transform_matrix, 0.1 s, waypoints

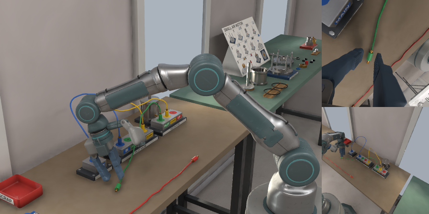R 593 99 899, -33 -4 -94, -94 -10 34, 32. Camera 168 1268 1664, 21 -90 -39, -97 -23 0
matrix: 0.105 -0.937 -0.333 0.593 -0.994 -0.097 -0.042 0.099 0.007 0.335 -0.942 0.899; gripper: 0.032

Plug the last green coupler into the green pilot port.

matrix: 0.101 -0.939 -0.328 0.593 -0.995 -0.095 -0.034 0.099 0.000 0.330 -0.944 0.895
